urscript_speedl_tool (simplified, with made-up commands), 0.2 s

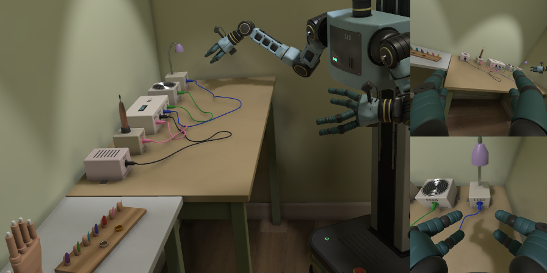R -48 587 2371, -81 56 16, 19 0 98, 48, tips 19 -32 115, 19 32 116, -19 32 116, -19 -32 115. L 276 511 1344, -89 7 46, 41 -32 85, 112, tips 19 66 131, 19 -66 131, -19 -66 131, -19 66 131. Base. Camera 1528, -4 38 93, 99 11 0

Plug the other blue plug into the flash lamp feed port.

halt
